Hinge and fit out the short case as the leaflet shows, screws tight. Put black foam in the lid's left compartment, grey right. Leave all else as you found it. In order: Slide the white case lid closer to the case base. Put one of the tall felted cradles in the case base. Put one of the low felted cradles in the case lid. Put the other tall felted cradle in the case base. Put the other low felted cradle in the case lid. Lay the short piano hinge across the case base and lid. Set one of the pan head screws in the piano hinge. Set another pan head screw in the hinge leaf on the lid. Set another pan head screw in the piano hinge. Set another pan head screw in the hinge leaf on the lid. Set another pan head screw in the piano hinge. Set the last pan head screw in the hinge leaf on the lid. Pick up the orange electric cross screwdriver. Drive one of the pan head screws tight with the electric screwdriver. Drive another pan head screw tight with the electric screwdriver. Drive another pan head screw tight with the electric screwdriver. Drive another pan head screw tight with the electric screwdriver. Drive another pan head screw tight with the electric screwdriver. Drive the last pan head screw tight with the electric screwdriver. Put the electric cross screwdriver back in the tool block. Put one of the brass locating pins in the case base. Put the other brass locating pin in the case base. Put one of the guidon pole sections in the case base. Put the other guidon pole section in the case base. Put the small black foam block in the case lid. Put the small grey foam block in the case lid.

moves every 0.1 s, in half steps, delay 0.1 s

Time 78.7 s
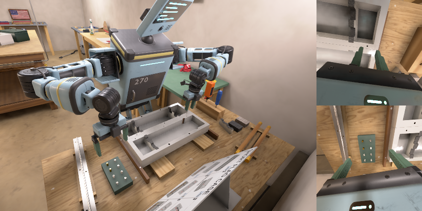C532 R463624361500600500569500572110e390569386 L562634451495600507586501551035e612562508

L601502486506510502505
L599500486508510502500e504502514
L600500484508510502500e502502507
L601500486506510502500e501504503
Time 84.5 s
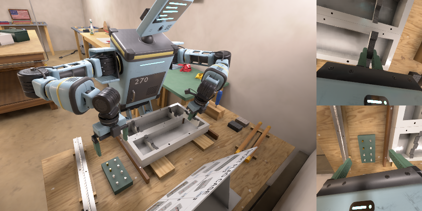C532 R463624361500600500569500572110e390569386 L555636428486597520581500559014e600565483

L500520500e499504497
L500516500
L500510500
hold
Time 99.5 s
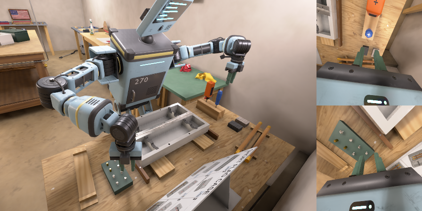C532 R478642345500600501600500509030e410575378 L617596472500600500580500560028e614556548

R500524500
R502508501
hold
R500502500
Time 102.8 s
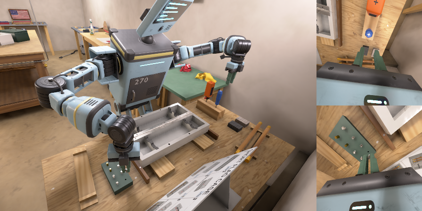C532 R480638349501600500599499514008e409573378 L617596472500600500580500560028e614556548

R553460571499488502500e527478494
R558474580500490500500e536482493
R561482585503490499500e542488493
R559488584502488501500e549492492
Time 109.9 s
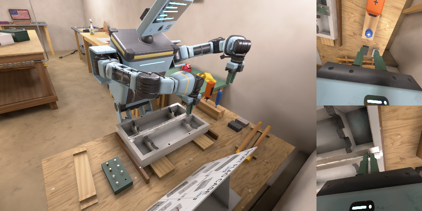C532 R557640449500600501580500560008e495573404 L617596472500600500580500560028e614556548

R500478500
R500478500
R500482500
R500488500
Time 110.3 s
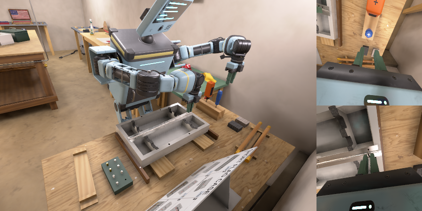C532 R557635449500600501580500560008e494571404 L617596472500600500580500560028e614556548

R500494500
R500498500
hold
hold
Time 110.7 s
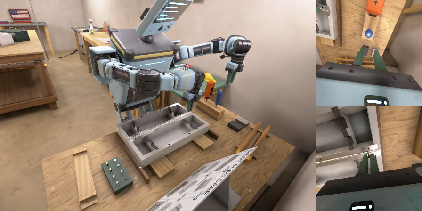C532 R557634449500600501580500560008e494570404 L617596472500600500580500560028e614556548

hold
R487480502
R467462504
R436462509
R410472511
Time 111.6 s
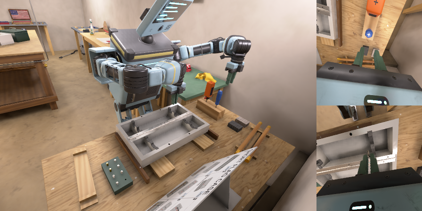C532 R528626453500600499580500560008e481563392 L617596472500600500580500560028e614556548

R456532507
R485538501
R500526500
R502510501
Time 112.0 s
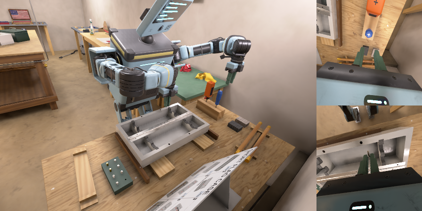C532 R522633454499600500580501560008e480566391 L617596472500600500580500560028e614556548

R500502500
hold
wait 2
R500510500
R500522500
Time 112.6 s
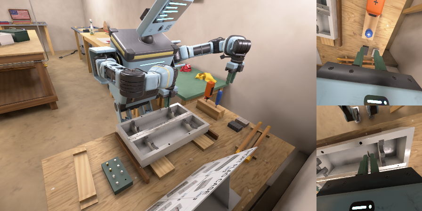C532 R522633454500600500580500560008e480567391 L617596472500600500580500560028e614556548

R500530500
R500532500
R500534500
R499534502
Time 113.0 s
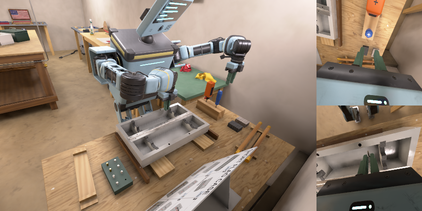C532 R522640454499600500580501560008e480571391 L617596472500600500580500560028e614556548

R499530504
R497522503
R494512504
R494504506
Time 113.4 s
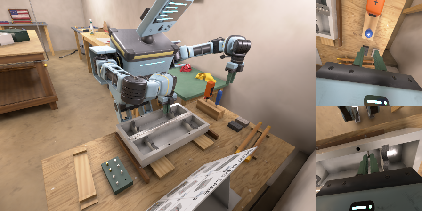C532 R521646455500600500580501560008e481574391 L617596472500600500580500560028e614556548

R496496505
R499490504
R499488502
R497490501
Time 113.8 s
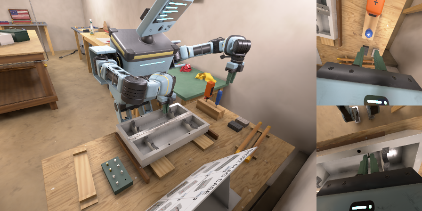C532 R521645456500600500580500560008e481573391 L617596472500600500580500560028e614556548

R497490503
R496488505
R496488507
R496490507
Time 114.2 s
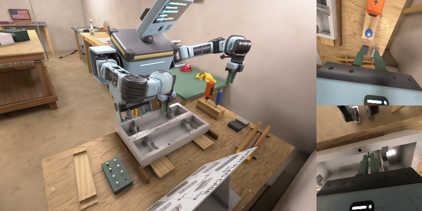C532 R520642456500600499580501560008e481572391 L617596472500600500580500560028e614556548

R495492509
R493492508
R493490508
R493492508
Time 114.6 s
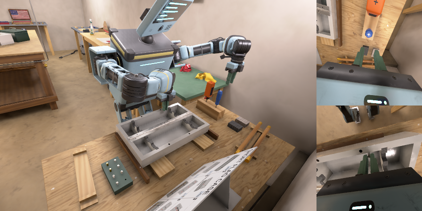C532 R519641457500600499580501560008e482571392 L617596472500600500580500560028e614556548

R496494507
R496496505
hold
hold
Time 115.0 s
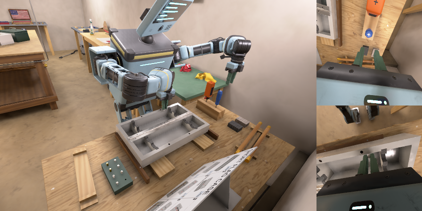C532 R519639458500600499580500560008e482571392 L617596472500600500580500560028e614556548

R500500500
R503500499
R503500497
hold
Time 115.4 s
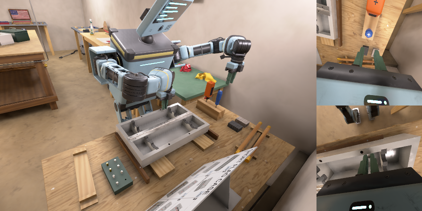C532 R519639458500600500580501560008e482571392 L617596472500600500580500560028e614556548

hold
hold
hold
R503476499
R509454497
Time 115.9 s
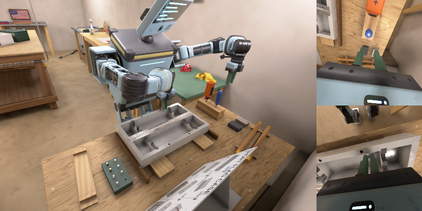C532 R519639458499600500580501560008e482570392 L617596472500600500580500560028e614556548

R533450494
R560460490500502500500
R581470484
R594476482e529488526
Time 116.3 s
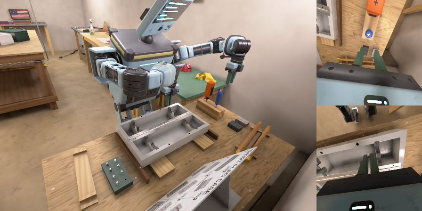C532 R529629456499600500581501559008e485565394 L617596472500600500580500560028e614556548

R598482481e534492532
R596490482501500498500e535500534
R581504484
R559518487
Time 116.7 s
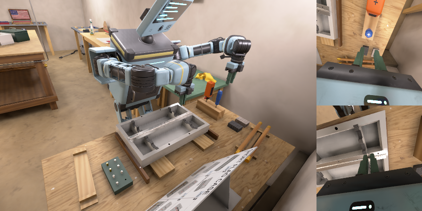C532 R549626452499600500581500559008e492565402 L617596472500600500580500560028e614556548

R532530493
R511534497
R502524501
R500510500
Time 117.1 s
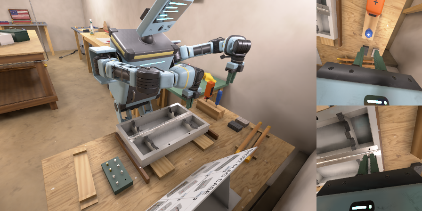C532 R555632450500600500581500559008e494569404 L617596472500600500580500560028e614556548

hold
hold
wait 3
R499508504
R498514508
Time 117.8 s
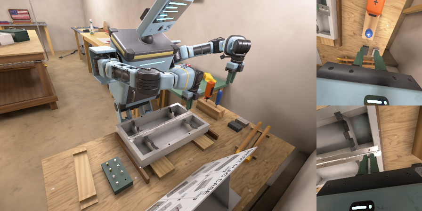C532 R555633450500600500581500559008e494569404 L617596472500600500580500560028e614556548

R498518506
R499520504
R499516502
R500510500
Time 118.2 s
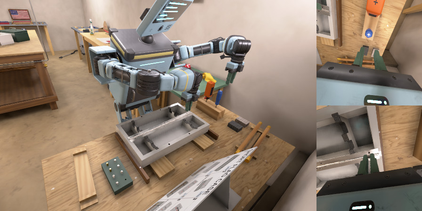C532 R555637452500600500581500559008e495571404 L617596472500600500580500560028e614556548

R501508498
R500508500
R500508500
R500506500
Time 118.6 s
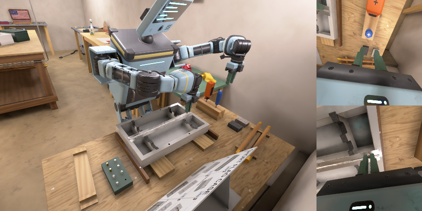C532 R555639452500600500581500559008e495572404 L617596472500600500580500560028e614556548

R500506500
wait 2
R500502500
R498498499
hold
R499500497
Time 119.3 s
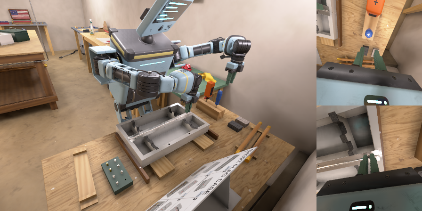C532 R555638451500600500581500559008e495572404 L617596472500600500580500560028e614556548

hold
R500502500
hold
R501502503
R503502503
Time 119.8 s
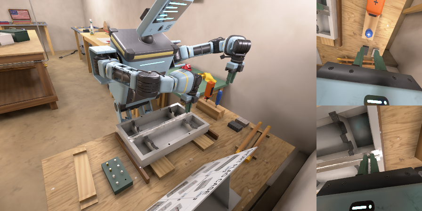C532 R555639451500600500581500559008e495572404 L617596472500600500580500560028e614556548

R503502503
R502504501
R500506500
hold
R498506499
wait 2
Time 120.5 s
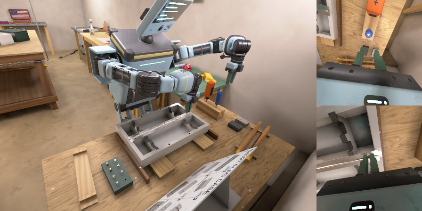C532 R555639452501600500581500559008e495572404 L617596472500600500580500560028e614556548

R500502500
R500498500
hold
R501500503
hold
R499502502
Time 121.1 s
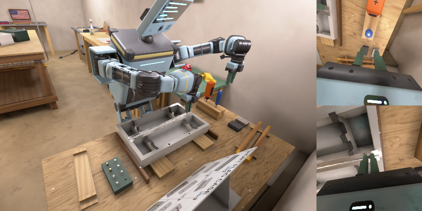C532 R555639452500600500581500559008e495572404 L617596472500600500580500560028e614556548

R498502499
R497502497
R497502497
R497502497
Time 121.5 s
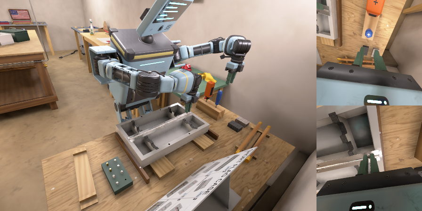C532 R555639452500600500581500559008e495572404 L617596472500600500580500560028e614556548

R498504499
R502506501
hold
hold
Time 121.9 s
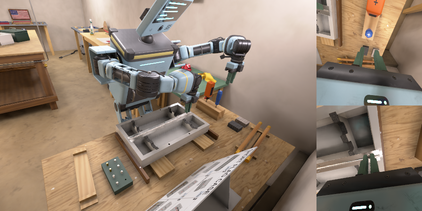C532 R555639451500600500581500559008e495572404 L617596472500600500580500560028e614556548

hold
R502502501
R502500501
R501498498
R499500497
hold
R501502498
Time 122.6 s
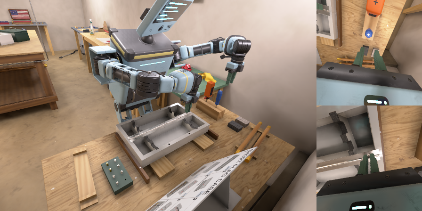C532 R555639451500600500581500559008e495572404 L617596472500600500580500560028e614556548

R502502501
R503502503
R505502504
hold
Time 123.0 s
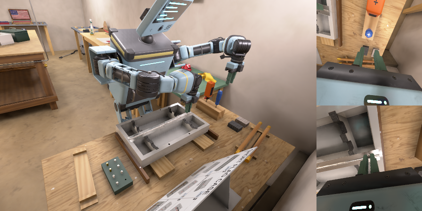C532 R555639451500600500581500559008e495572404 L617596472500600500580500560028e614556548

R502502501
R500504500
hold
R500504500
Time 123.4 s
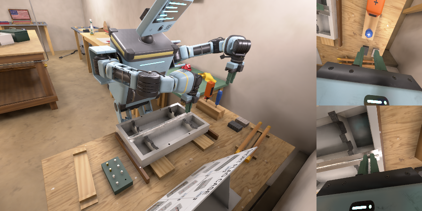C532 R555639451500600500581500559008e495573404 L617596472500600500580500560028e614556548

hold
hold
hold
R500502500500500500510
R500502500500500500509
